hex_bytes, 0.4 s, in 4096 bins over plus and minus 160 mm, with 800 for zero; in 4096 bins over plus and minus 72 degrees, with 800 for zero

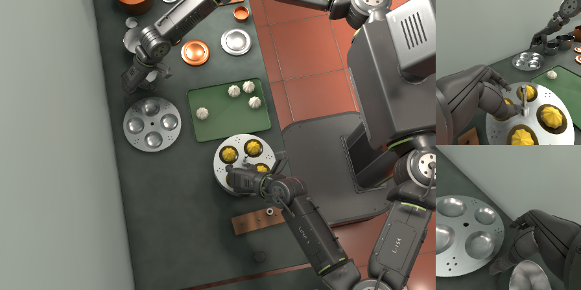R -231 1363 537, 10 98 -18, -89 0 -46, 55, tips 12 -7 104, 13 85 105, 6 37 62, -8 34 56, -18 33 50. L 56 1274 305, -4 86 51, 100 2 6, 21, tips 13 -16 105, 13 -61 106, 6 -37 59, -8 -34 53, -18 -33 47. Base. Camera 1402, 0 96 27, 100 0 0

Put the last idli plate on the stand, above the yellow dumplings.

7F48038068038037FF4FA80080080080080080080080080080080080080080080088A4199EB85C78270E52B8038DC8028017117F78007F881780080181280180580D800800800
